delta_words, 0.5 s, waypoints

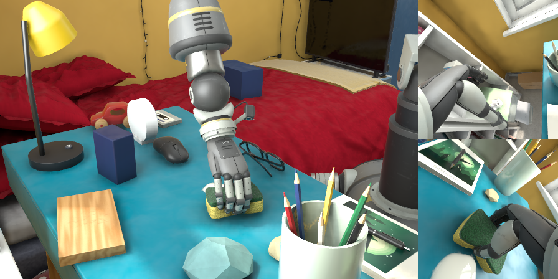R 44 427 683, 0 100 0, 34 0 -94, 40, tips 14 9 105, 18 63 105, 3 62 106, -10 58 102, -24 58 92. L 343 145 443, 0 100 0, 18 0 98, 81, tips 13 10 103, 18 -89 104, 3 -90 105, -11 -90 102, -24 -88 86. Camera 449, 0 41 91, 100 1 0

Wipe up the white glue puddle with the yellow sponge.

R left 16 down 8 away 43 tipaway 0 close 16t498508500i500497500m500497499r500497499l500499500 L right 0
